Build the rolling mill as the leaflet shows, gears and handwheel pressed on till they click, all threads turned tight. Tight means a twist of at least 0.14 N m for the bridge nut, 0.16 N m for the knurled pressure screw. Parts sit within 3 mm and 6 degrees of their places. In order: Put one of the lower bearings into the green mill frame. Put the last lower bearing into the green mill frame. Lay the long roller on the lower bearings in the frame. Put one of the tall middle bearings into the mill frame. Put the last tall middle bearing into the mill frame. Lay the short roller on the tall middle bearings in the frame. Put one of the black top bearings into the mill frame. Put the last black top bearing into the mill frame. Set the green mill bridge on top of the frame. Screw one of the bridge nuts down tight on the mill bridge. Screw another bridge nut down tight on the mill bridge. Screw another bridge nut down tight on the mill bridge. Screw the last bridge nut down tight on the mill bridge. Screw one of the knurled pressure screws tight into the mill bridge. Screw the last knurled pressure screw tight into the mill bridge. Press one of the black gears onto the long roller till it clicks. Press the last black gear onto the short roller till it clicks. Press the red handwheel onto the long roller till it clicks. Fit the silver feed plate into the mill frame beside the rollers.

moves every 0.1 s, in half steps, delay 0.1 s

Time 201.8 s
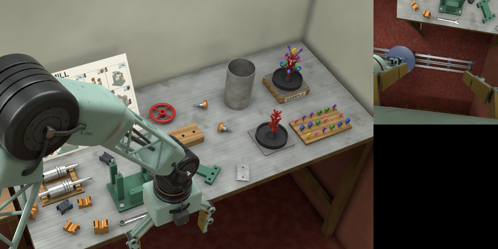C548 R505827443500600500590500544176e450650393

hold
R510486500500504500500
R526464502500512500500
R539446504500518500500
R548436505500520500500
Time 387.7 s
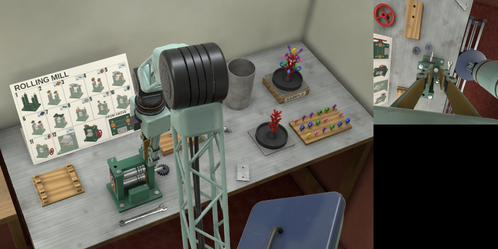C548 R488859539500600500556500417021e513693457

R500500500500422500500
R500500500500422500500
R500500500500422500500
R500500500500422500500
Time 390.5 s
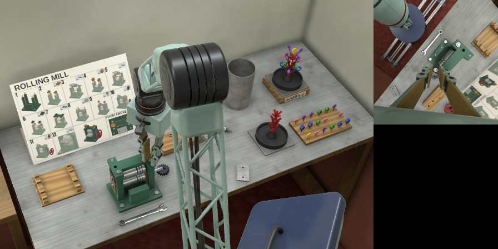C548 R488859539500600500414500551017e513693457

hold
hold
hold
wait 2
R498498501500534500500
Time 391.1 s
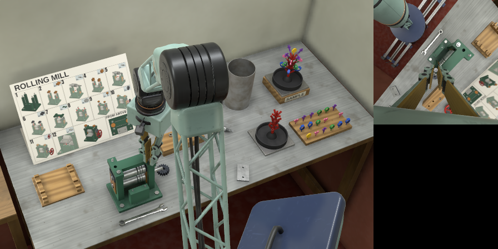C548 R488859539500600500414500551012e513693457

R498498501500570500500
R498498501500582500500
R498498501500580500500
R498498501500582500500
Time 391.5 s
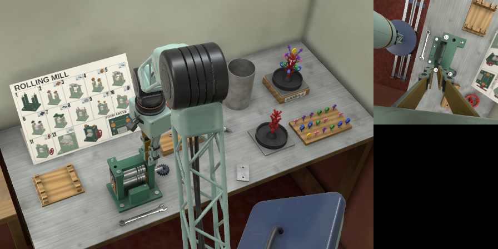C548 R488859539500600500448500586012e513693457

R498498501501582502500
R498498501501580502500
R498498501500580500500
R498498501500582500500
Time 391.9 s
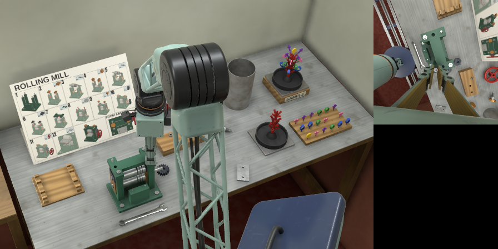C548 R488859539500600500507500600012e513693457

R498498501500582500500
R498498501501582502500
R500498503500580500500
R500498503500580500500
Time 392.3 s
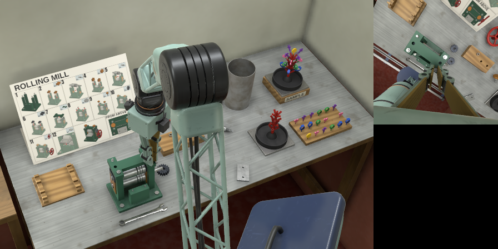C548 R488859539500600500564500576012e513693457

R500498503500582500500
R500498503501582502500
R500498503501580502500
R500498503503580500500
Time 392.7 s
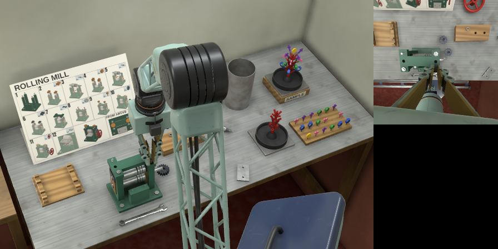C548 R488859539500600499597500525012e513693457

R500498503502580499500
R500498503500580500500
R500498503501582502500
R500498503501582502500
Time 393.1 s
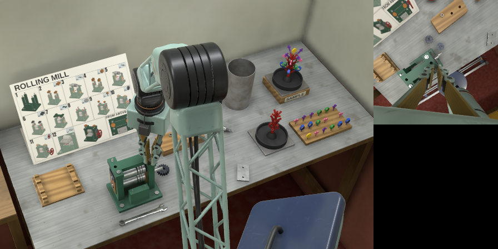C548 R488859539500600499593500464012e513693457

R500498503500580500500
R500498503500580500500
R500498503503582500500
R500498503503580500500
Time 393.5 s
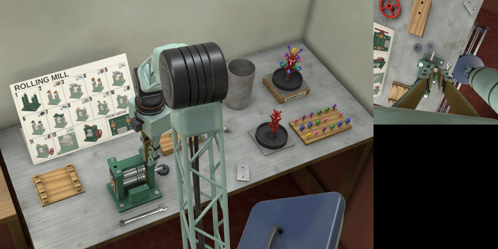C548 R488859539500600499555500416012e513693458

R500498503500580500500
R500498503500580500500
R501498502500580500500
R501498502502582499500
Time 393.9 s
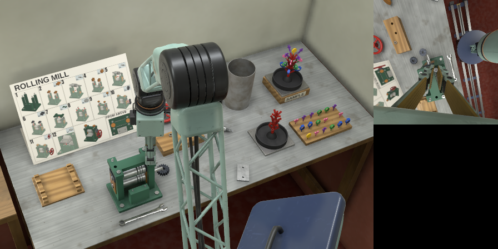C548 R488859539500600500497500400012e513693457

R501498502502582499500
R501498502502580499500
R501498502501580502500
R501498502501580502500
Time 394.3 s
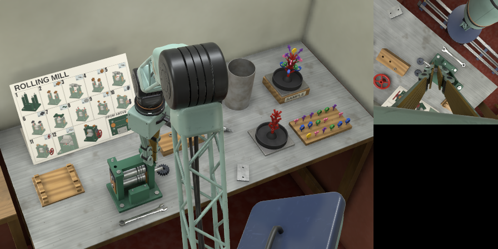C548 R488859539500600500439500421012e513693457

R500498500500570500510
R498498501500540500509
hold
R500498500
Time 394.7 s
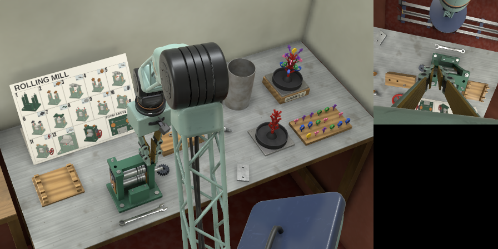C548 R488859539499600500412500452018e513693457

R500500500500494500500
R502500499500480500500
R500502500500462500500
R500502500500442500500
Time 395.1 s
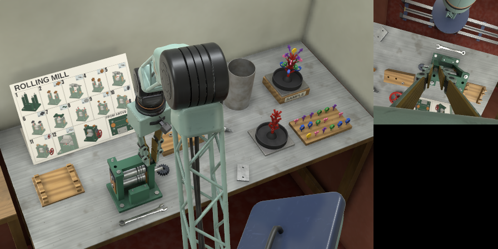C548 R488859539499600500418500443021e513693457

R500500500500428500500
R500500500502422499500
R500500500502422499500
R500500500500422500500
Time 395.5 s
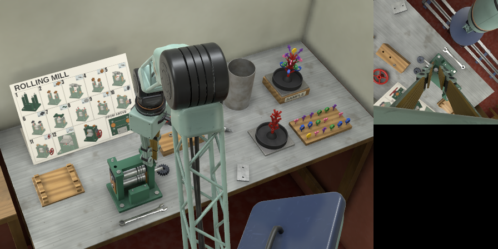C548 R488859539500600501460500409021e513693457

R500500500500422500500
R500500500500422500500
R500500500500422500500
R501500502500422500500
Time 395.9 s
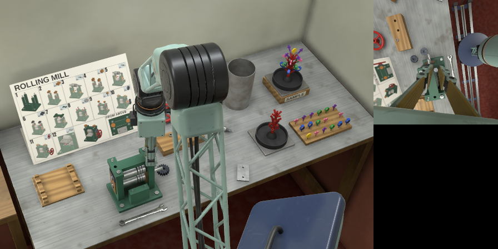C548 R488859539500600500518500402021e513693457

R500500500500420500500
R500500500499422498500
R500500500500422500500
R500500500500422500500
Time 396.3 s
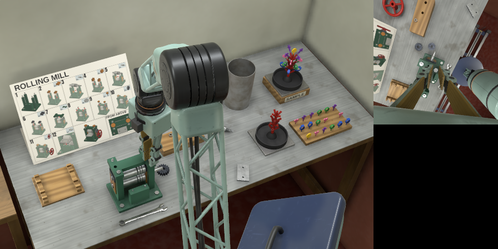C548 R488859539500600500571500429021e513693457

R502500499500422500500
R498500501500422500500
R500500500500422500500
R500500500500422500500
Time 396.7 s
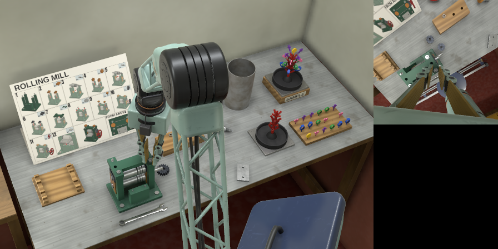C548 R488859539500600500598500482021e513693457

R500500500502422499500
R500500500500422500500
R499498498500422500500
R501500502500422500500
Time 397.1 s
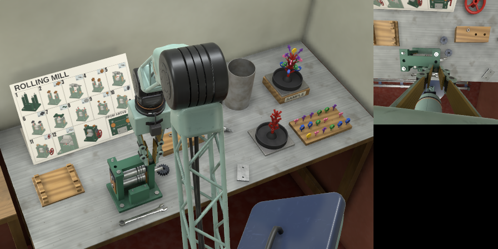C548 R488859539500600500591500541021e513693457

R500500500500422500500
R500502500500422500500
R499500498500422500500
R500500500500420500500
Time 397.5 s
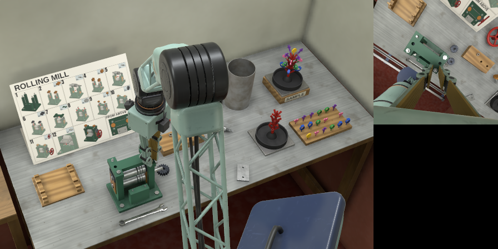C548 R488859539500600500552500585021e513693457

R500500500500422500500
R500500500500422500500
R500498500500422500500
R500500500500422500500
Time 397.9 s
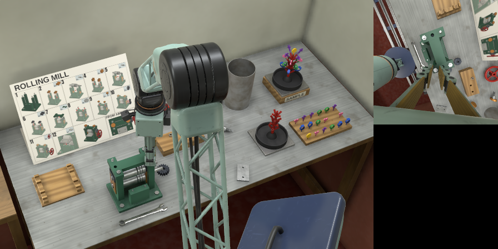C548 R488859539500600500494500600021e513693457

R500500500500422500500
R500500500500422500500
R500500500500422500500
R500500500500422500500
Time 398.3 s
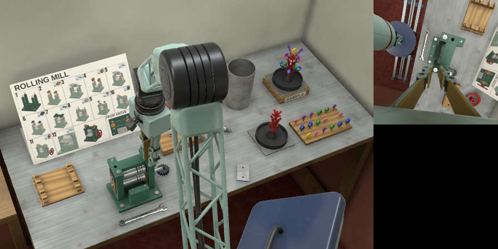C548 R488859539500600500438500579021e513693457

R500500500501438502500
R500500500501468502500
hold
hold
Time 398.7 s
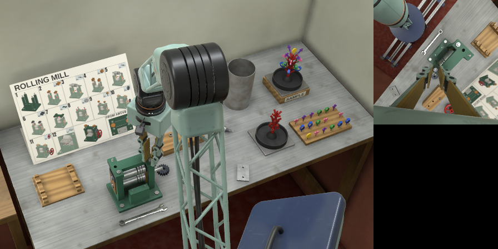C548 R488859539499600500414499551021e513693457

R500500500500502500486
hold
hold
hold
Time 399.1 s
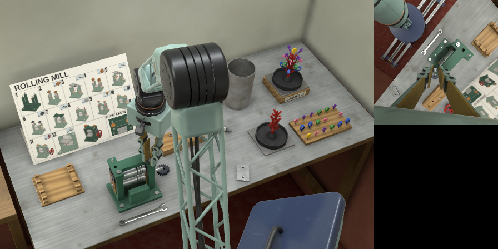C548 R488859539499600500414499552014e513693457

hold
hold
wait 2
R498500501500534500500
R498500501500568500500
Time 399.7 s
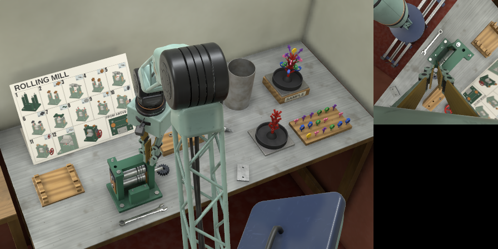C548 R488859539500600500414500552012e513693457

R498500501500582500500
R498500501500582500500
R498500501500582500500
R500500503500582500500
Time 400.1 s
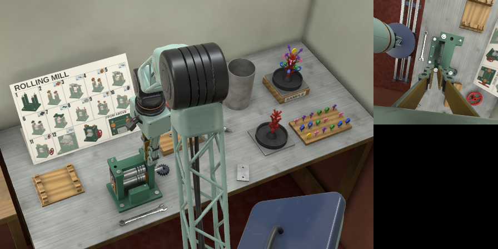C548 R488859539500600500455500589012e513693457

R500500503500582500500
R498500501500582500500
R498500501501582502500
R500500503501582502500
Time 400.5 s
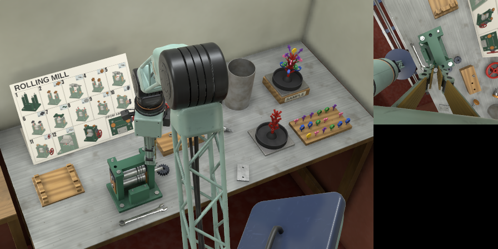C548 R488859539500600500515500599012e513693457

R500500503500582500500
R500500503500582500500
R500500503501582502500
R500500503501582502500
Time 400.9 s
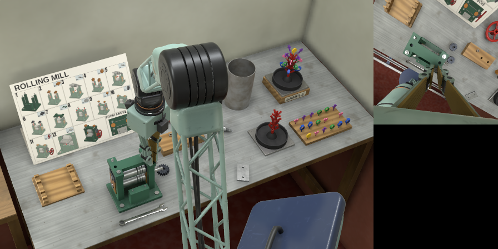C548 R488859539501600500570500572012e513693457

R500500503500582500500
R500500503500582500500
R500500503501582502500
R500500503500582500500
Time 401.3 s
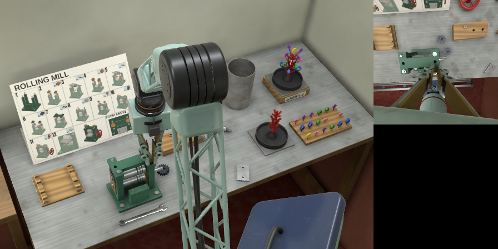C548 R488859539500600500598500518012e513693457

R500500503500580500500
R500498503500582500500
R500498503503582500500
R500498503502582499500
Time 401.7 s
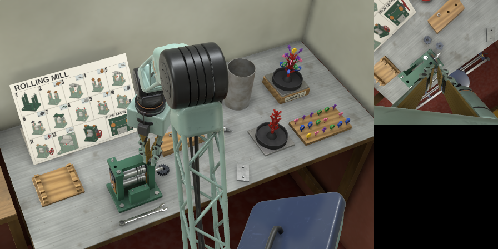C548 R488859539500600499590500457012e513693458

R500498503500582500500
R500498503501582502500
R500498503501582502500
R500498503502582499500
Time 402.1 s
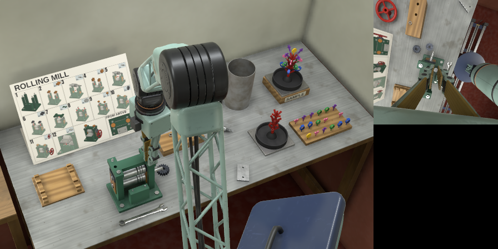C548 R488859539500600500549500413012e513693457

R500498503500582500500
R500498503501582502500
R500498503501582502500
R500498503502582499500
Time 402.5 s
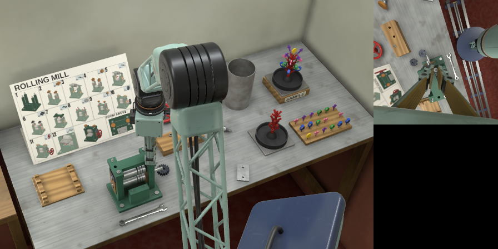C548 R488859539500600500489499401012e513693458

R500498503502580499500
R500498503500580500500
R500498503501582502500
R500498503501572502510
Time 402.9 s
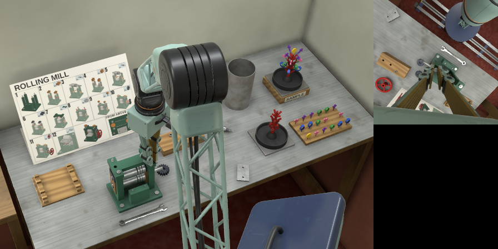C548 R488859539500600500434500425012e513693458

R498498501501540502509
R500498503500512500500
hold
R500500500500496500500
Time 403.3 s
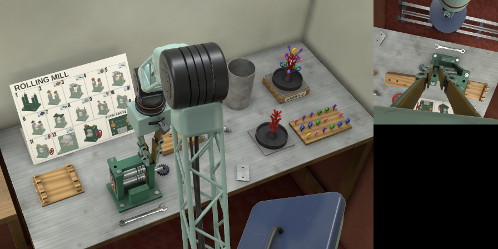C548 R488859539500600500412500452021e513693457

R500500497500482500500
R500500500502462499500
R500502500500442500500
R500500500500428500500
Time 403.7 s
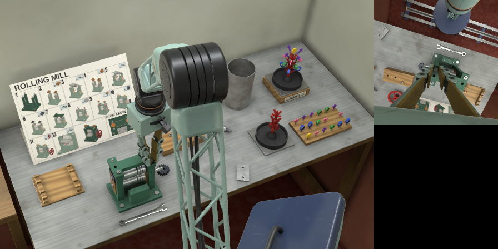C548 R488859539500600500420500439021e513693457

R500500500500422500500
R499500498500422500500
R500500500500422500500
R500500500500422500500
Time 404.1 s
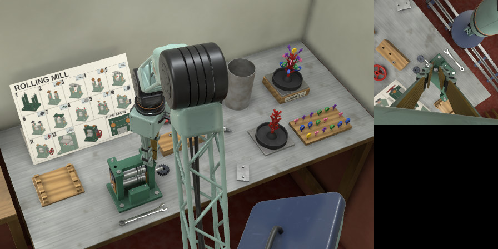C548 R488859539500600500466500406021e513693457

R500500500500422500500
R500500500500422500500
R500500500500422500500
R500500500500422500500
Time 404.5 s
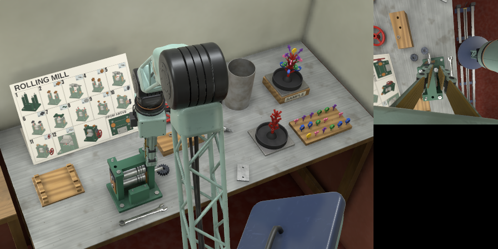C548 R488859539500600500525500403021e513693457

R501500502500422500500
R500500500500422500500
R500500500500422500500
R500500500500420500500
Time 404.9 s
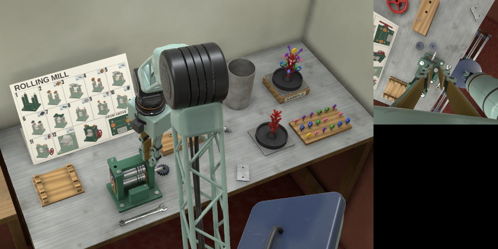C548 R488859539500600500576500435021e513693457

R500500500500422500500
R500500500500422500500
R500500500500422500500
R500500500500422500500
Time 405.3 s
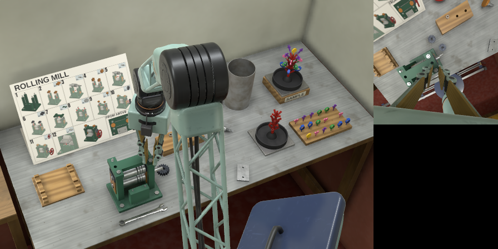C548 R488859539500600500599500490021e513693457

R500500500500422500500
R500500500500422500500
R500500500500422500500
R500500500502422499500
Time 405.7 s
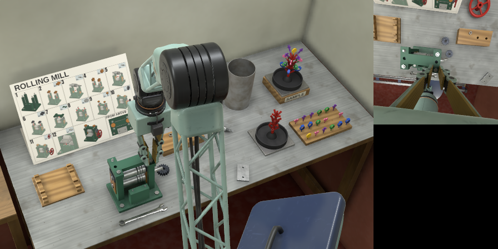C548 R488859539500600500588500548021e513693457

R500500500502422499500
R500500500500422500500
R500500500500422500500
R500500500500422500500
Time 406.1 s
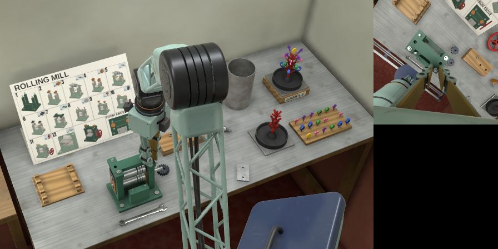C548 R488859539500600500545500589021e513693457

R500500500500422500500
R501500502500422500500
R500500500500422500500
R500500500500422500500
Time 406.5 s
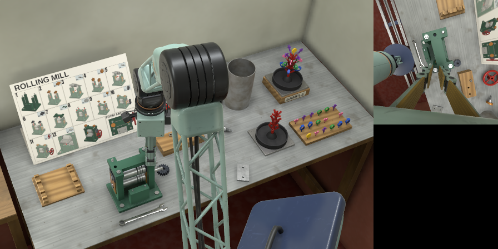C548 R488859539500600500487500599021e513693457

R500500500500422500500
R500500500500422500500
R500500500500422500500
R500500500500436500500
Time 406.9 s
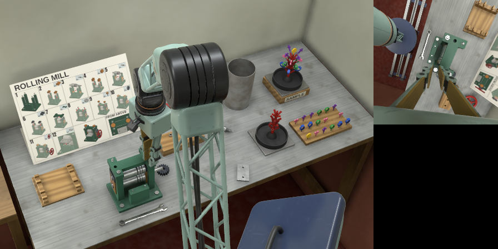C548 R488859539500600500433500574021e513693457

R500500500500468500500
hold
R500500500
R500498500500502500486
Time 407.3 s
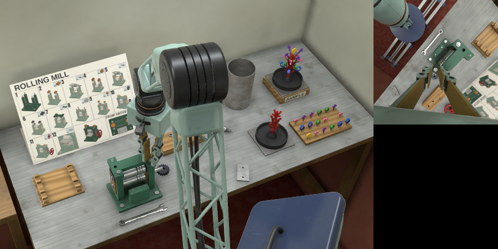C548 R488859539500600500414500551021e513693458

hold
hold
hold
hold
hold
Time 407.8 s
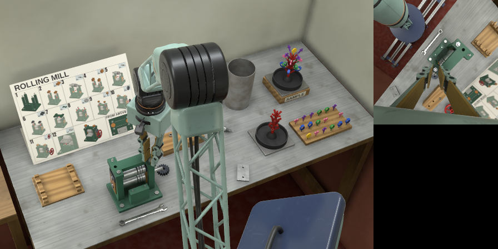C548 R488859539500600500414500552021e513693457

hold
hold
hold
hold
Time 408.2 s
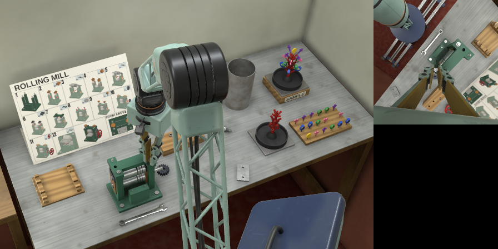C548 R488859539500600500415500552012e513693457

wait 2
R498500501500534500500
R498500501500568500500
R498500501500580500500
R498500501500582500500
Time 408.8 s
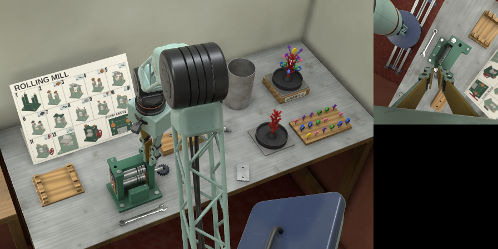C548 R488859539500600500430500571012e513693458

R498500501500582500500
R498500501500582500500
R498500501502582499500
R498500501502582499500
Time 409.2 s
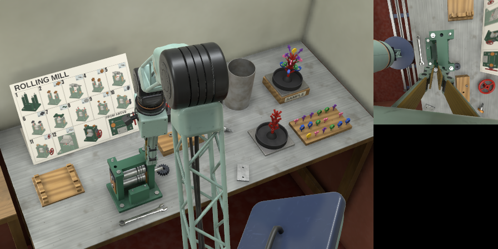C548 R488859539500600500484500599012e513693457

R498500501501582502500
R498500501500582503500
R497500502501582502500
R497500502500582500500
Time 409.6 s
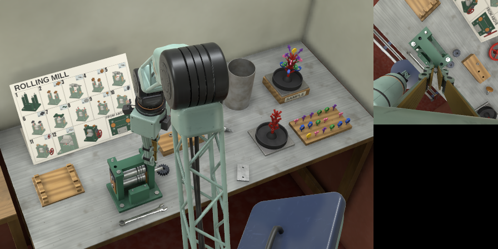C548 R488859539500600500545500589012e513693457

R498500504500582500500
R498500504501582502500
R498500504501580502500
R498500504501582502500
